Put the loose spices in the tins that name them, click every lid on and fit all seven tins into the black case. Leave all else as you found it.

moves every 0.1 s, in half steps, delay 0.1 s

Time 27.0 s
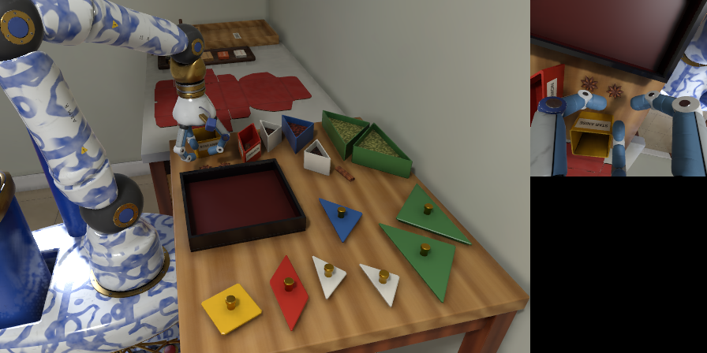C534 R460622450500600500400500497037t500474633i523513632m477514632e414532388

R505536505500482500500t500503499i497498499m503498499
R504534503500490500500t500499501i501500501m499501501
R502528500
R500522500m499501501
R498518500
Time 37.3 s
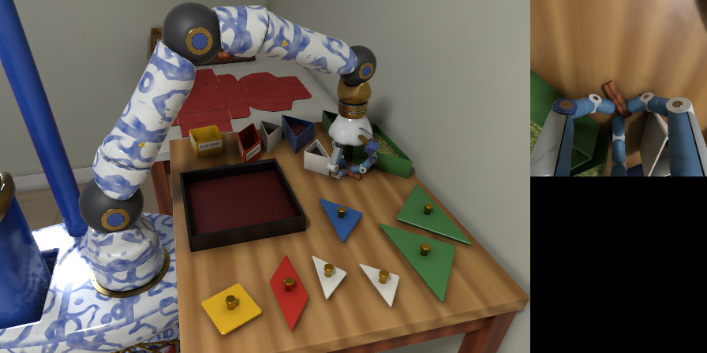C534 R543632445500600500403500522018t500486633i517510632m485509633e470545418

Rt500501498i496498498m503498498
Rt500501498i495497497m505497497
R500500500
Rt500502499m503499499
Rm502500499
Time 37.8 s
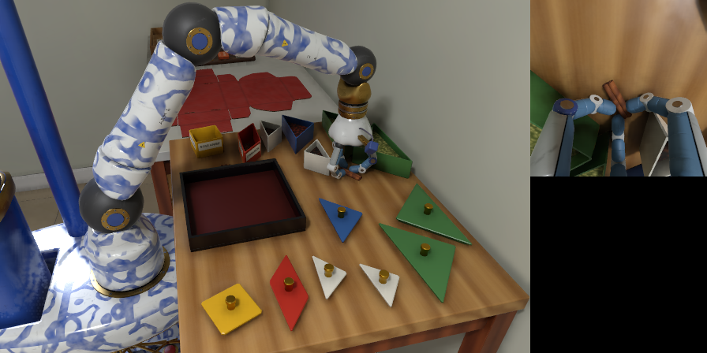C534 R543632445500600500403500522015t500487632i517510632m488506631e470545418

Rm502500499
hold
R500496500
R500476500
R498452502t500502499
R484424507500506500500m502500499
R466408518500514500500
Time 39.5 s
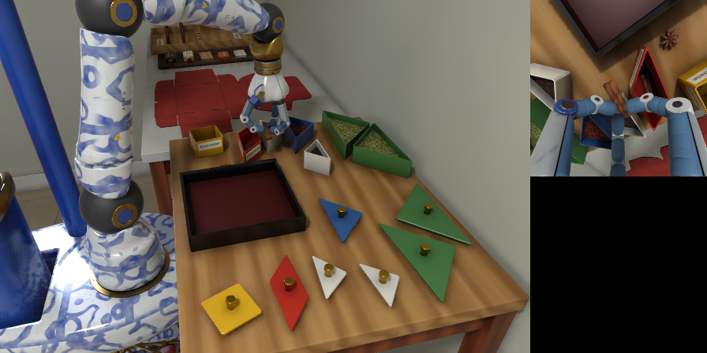C534 R497616466501600499435501576014t500488631i517510632m488506631e440533412

R477516512
hold
hold
hold
Rt500500499i497498499m501500500
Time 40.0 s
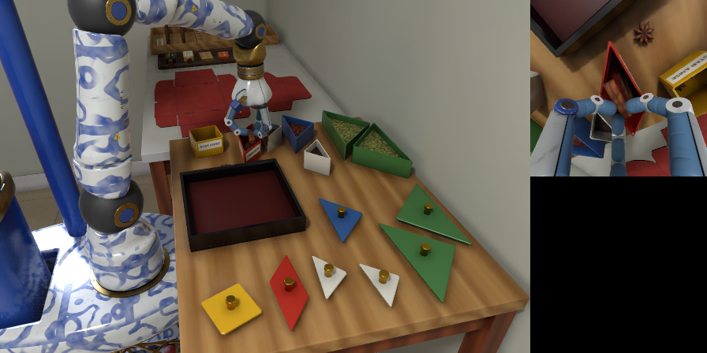C534 R490620469500600500435500576014t500488631i517510632m488506631e439532412

Rt500495501i500499500m497503501
Rt500489501i504502500m492506501
Rt500488502i505503501m491506502
Rt500491501
Rt500496500m496502501
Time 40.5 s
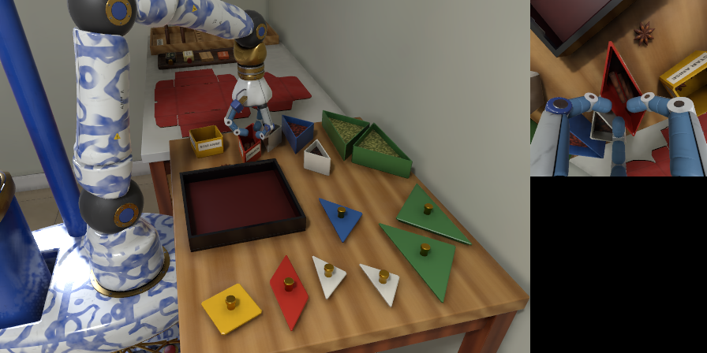C534 R490620469500600500435500576027t500479633i519511632m482510632e439532412

hold
hold
hold
R500498500
R495492495
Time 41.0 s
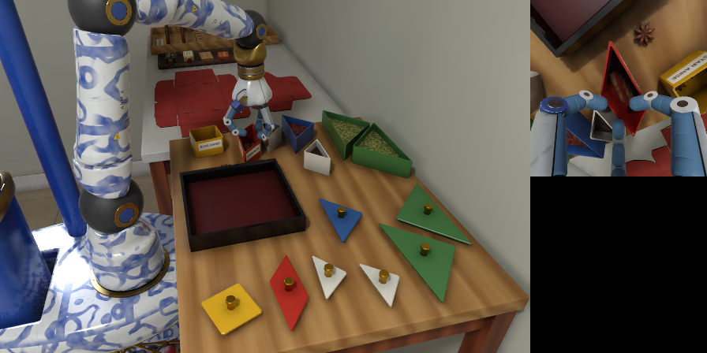C534 R490620469500600500435500576034t500475633i521513633m478512633e439532412

R485484485500498500500
R465484469500488500500
R446492451500476500500
R437502439500468500500
R433512436500464502500
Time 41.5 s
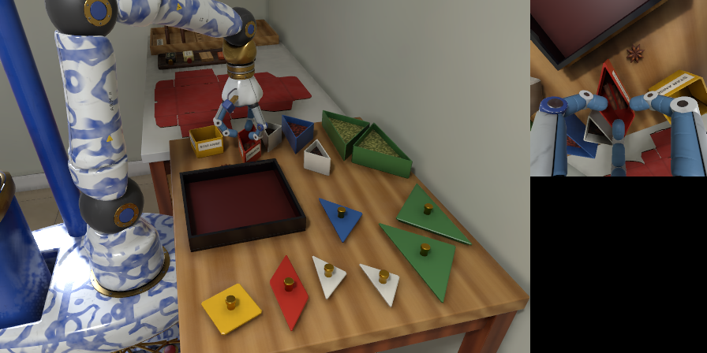C534 R483617463500600500428500570034t500475633i521513633m478512633e432531405

R447522449498472502500
R469532470498484502500
R488530487
R496516497
R498502500500500500500
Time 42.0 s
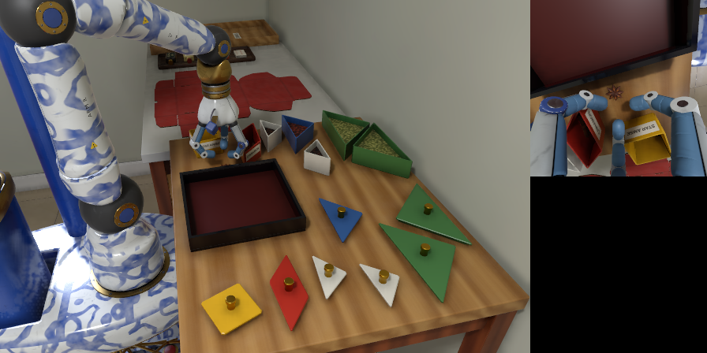C534 R472624452500600500416500554034t500475633i521513633m478512633e422531395

hold
hold
R505510495500484500500t500502500i498499499m502499499
R508522489500468500500t500504498i495497497m505497497
R509528487500468500500t500502499i499499499m502499499
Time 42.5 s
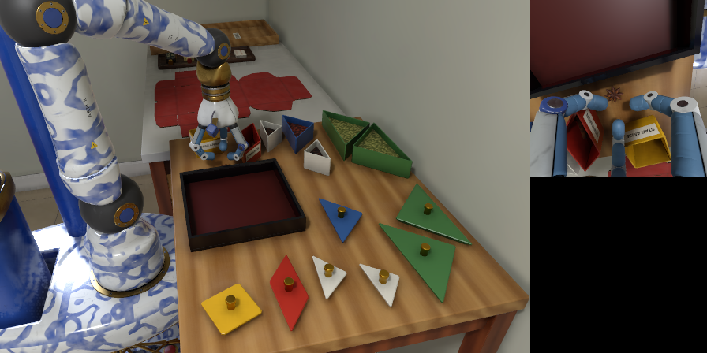C534 R472625451500600500413500550034t500475633i521513633m478512633e423531395

R506530491500476498500t500503499i497498499m503498499
R503528494t500499501i501501501m499501501
R500520498500496500500i501501501m499501501
R500512500
R500506498t500498501i501500501
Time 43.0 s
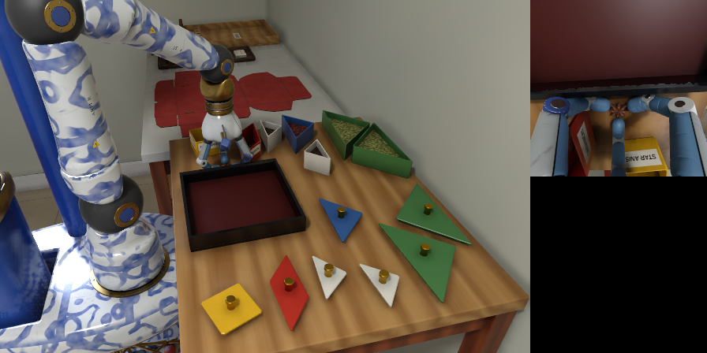C534 R473632450500600500406500533028t500478632i519511632m481511632e425531397

hold
Rm499500501
Rt500502501i499499501m502499501
Rt500505501i497498501m504498501
hold
Rt500501500i496497500m504498500
R498502498t500500499i499499499m502499499
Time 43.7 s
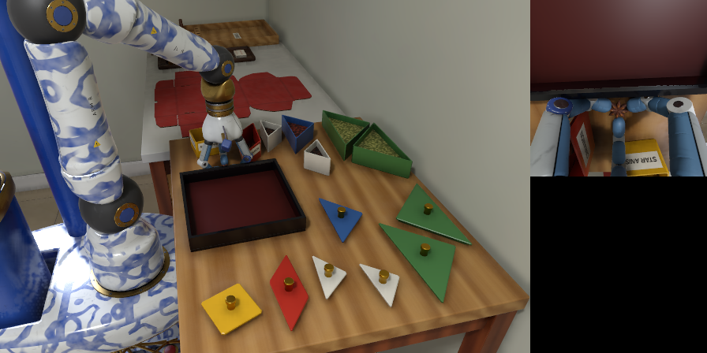C534 R474632450500600500405500532024t500481633i517511633m483510633e425531398

Rt500502498i496497497m504497497
R500500498
Rt500503498
Rt500503499i498498499m502497499
hold
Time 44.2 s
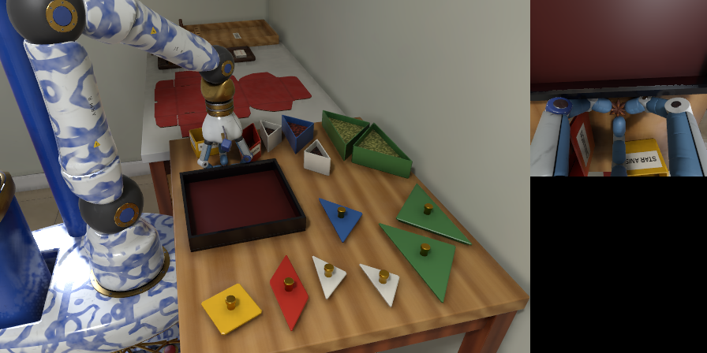C534 R473632449500600500405500532021t500481632i515509631m485510631e425531397

hold
R500484500
R498462500
R498434502
R494420509
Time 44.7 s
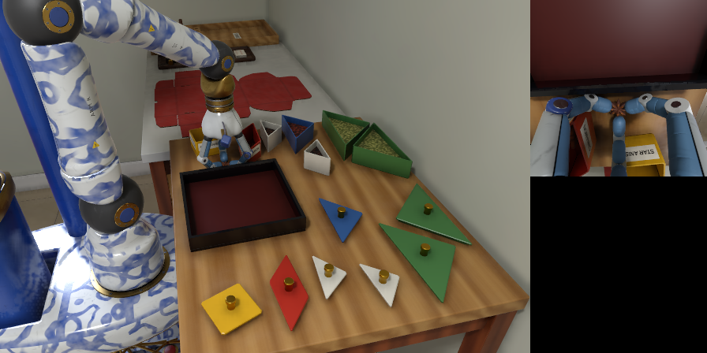C534 R473628449500600500406500533020t500481632i515509631m485509632e423531396

R479440543
R464470579
R459496594
R461508586502500500500
R471518564
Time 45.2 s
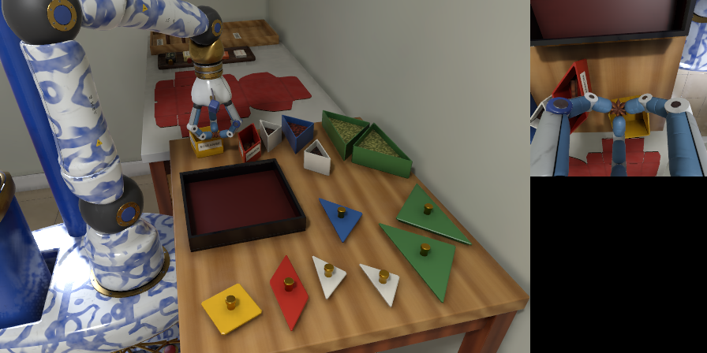C534 R467616463500600499406500533020t500481632i515509631m485509632e424531398

R482522537t500503498i499498499m502496498
R493516515
hold
hold
R500500500
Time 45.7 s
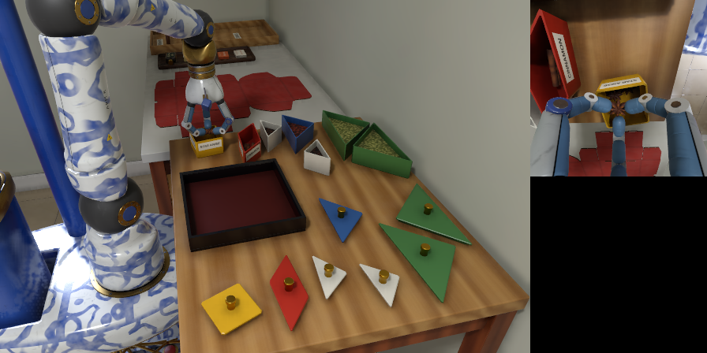C534 R463620472500600500406500533021t500481632i515509631m485509632e428531404

Rt500502499i499498500m501497499
Rt500501500i500499500m500499500
Rt500499500i501500500m499500500
Rt500499500i501501500m499501500
Rt500498500i502501500m498501500
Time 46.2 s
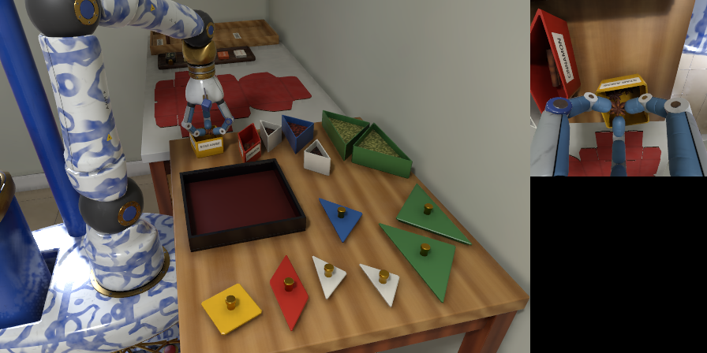C534 R463620472500600500406500533021t500480633i515509632m484509632e428531404

Rt500497500i503502500m497502500
Rt500496500i504502500m495503500
Ri504502500
Rt500498500i503501501
Ri502501501m499501501
